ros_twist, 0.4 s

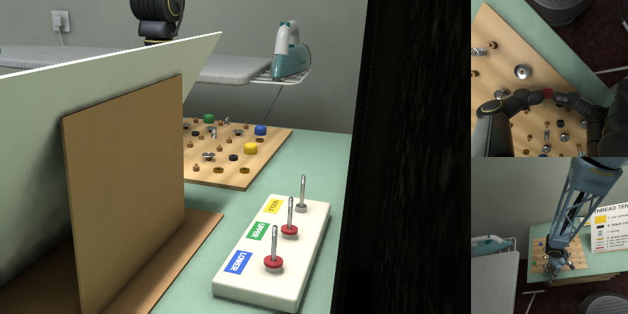R 478 313 783, 0 0 -100, -58 81 0, 13, tips 0 -22 158, 30 123 158, 0 14 160, -30 120 162. Camera 843 -566 1077, -21 92 -34, 97 23 2

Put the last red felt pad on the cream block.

twist: {linear: {x: -0.001, y: -0.001, z: 0.047}, angular: {x: 0.00, y: 0.00, z: 0.00}}
gripper: {position: 0.000}
thumb: {thumb_x: 0.000, thumb_y: 0.003, thumb_z: -0.001}
index: {index_x: 0.000, index_y: -0.026, index_z: 0.018}
middle: {middle_x: 0.000, middle_y: -0.003, middle_z: 0.001}
ring: {ring_x: 0.000, ring_y: -0.015, ring_z: 0.011}
